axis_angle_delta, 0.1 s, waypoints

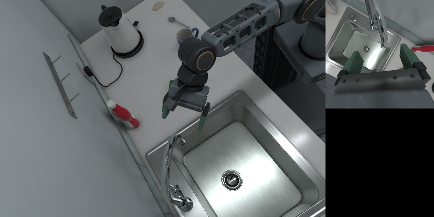R 271 -614 1277, 40 -50 -77, -64 -75 15, 94. Camera 557 -580 1936, -46 -11 -88, 31 91 -27

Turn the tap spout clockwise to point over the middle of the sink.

position: 0.8 -1.8 -0.7; rotation: -0.36 0.34 -0.87 4.0
